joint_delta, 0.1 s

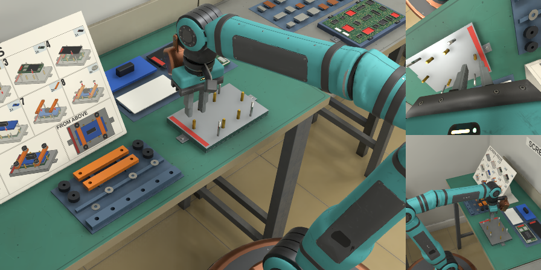R joints -14 -24 125 0 79 18, 402 85 63, 0 0 -100, 8 100 0, 25. Camera -451 742 984, 57 -46 -68, -58 -81 6

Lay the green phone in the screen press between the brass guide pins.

R565535455500510615540
